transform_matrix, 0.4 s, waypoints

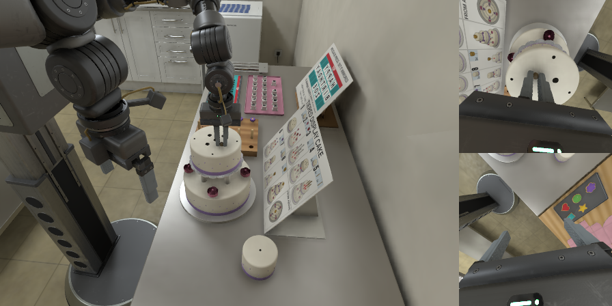R 431 -291 1213, 0 0 -100, 91 -42 0, 110. L 535 34 1057, 0 -1 -100, -99 -12 0, 11. Base. Camera 670 -595 1579, -13 74 -66, 98 17 0
right matrix: 0.423 0.906 -0.003 0.431 0.906 -0.423 0.002 -0.291 0.000 -0.004 -1.000 1.213; gripper: 0.110
left matrix: 0.123 -0.992 0.000 0.535 -0.992 -0.123 -0.006 0.034 0.006 0.001 -1.000 1.057; gripper: 0.011
base: 0.000 0.000 0.000

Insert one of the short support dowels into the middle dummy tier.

right matrix: 0.423 0.906 -0.004 0.431 0.906 -0.423 0.002 -0.291 0.000 -0.004 -1.000 1.213
left gripper: 0.023
base: 0.000 0.000 0.001
